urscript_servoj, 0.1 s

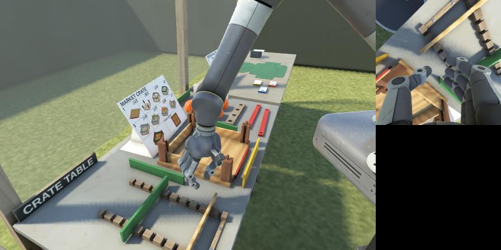R joints -59 43 7 115 -10 21 -43, 252 457 135, -2 9 -100, -28 95 9, 32, tips 0 -28 176, 30 26 178, 0 27 178, -30 26 178. Torso joints 917. Base. Camera -323 556 677, 86 -9 -51, -12 -99 -2
servoj([-1.0309, 0.7512, 0.1273, 2.0100, -0.1761, 0.3652, -0.7505])
rq_move(202)
set_thumb([0.000, -0.028, 0.176])
set_index([0.030, 0.026, 0.178])
set_middle([0.000, 0.027, 0.178])
set_ring([-0.030, 0.026, 0.178])
set_torso([0.917])
set_base([0.000, 0.000, 0.0000])

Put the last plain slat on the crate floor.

servoj([-1.2332, 0.7378, 0.0264, 2.0317, -0.0441, 0.3282, -0.4477])
rq_move(201)
set_thumb([0.000, -0.029, 0.176])
set_middle([0.000, 0.026, 0.178])
set_base([0.000, 0.000, -0.0001])
